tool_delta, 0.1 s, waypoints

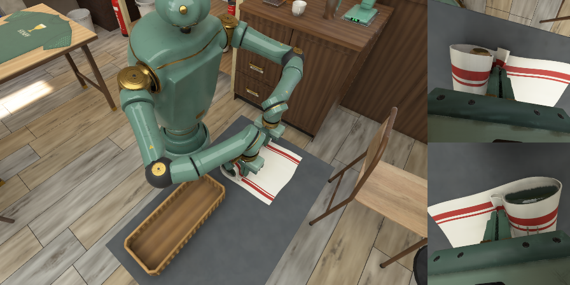R 115 784 450, 2 100 0, -76 1 65, 3. L 211 785 595, 0 100 0, 76 0 -64, 3. Base. Camera 1605, 0 80 60, 100 1 0

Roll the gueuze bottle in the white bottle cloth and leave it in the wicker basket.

R500512500499501500503 L500489500501500501503 B500500500
